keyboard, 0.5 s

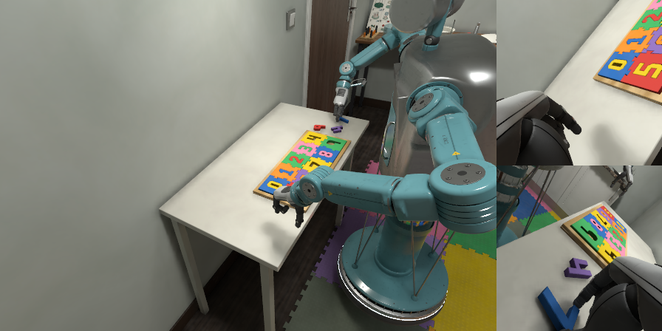R 392 745 1323, -1 100 -2, -52 -3 -86, 19, tips 15 23 124, 15 70 126, 6 44 72. L 68 660 613, -1 100 0, 68 0 -73, 42, tips 15 -8 124, 15 -86 126, 6 -44 74. Base. Camera 766, -4 61 79, 100 7 0

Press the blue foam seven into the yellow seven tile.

R> a16 r41 s29 x3 thumb 0 1 0 index 0 -1 0 L> x1
